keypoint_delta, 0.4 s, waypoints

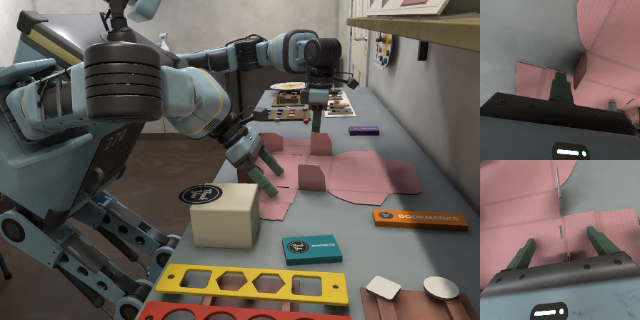R 55 330 728, 62 77 -14, -22 0 -98, 99. L 186 293 940, -7 100 1, -21 0 -98, 0. Base. Camera 349, -2 36 93, 100 7 0

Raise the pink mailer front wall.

R498519497499500505496502496 L537515462517500497517500497 B500500500
